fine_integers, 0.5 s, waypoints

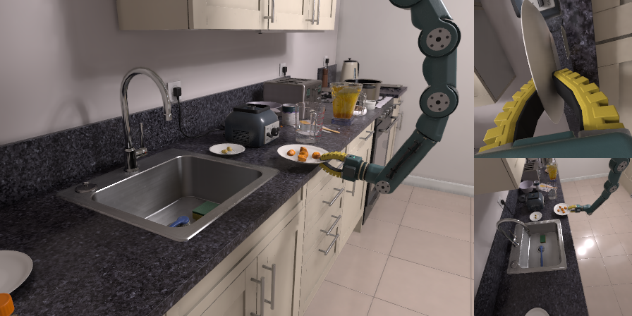R 89 215 27, 13 99 8, 1 8 -100, 2. Base. Camera -1133 -29 459, 85 40 -33, 43 -90 -1
8928,21542,2679,-14867,975,-1012,213,0,0,0

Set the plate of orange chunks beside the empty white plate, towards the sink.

8888,21567,2781,-14765,974,-1012,0,-5128,657,0
